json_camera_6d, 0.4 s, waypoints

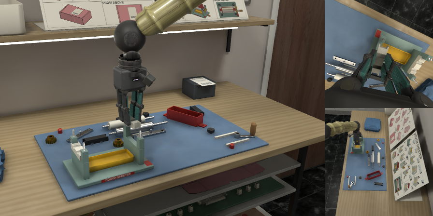R -94 23 1042, -3 93 37, -82 19 -54, 23. Base. Camera 562, 3 -93 -37
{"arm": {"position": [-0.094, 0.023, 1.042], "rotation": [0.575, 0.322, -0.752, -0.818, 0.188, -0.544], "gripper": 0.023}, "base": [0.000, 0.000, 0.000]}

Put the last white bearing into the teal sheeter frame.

{"arm": {"position": [-0.085, 0.041, 1.049], "rotation": [0.499, 0.329, -0.802, -0.866, 0.168, -0.471], "gripper": 0.014}, "base": [0.000, 0.000, 0.001]}
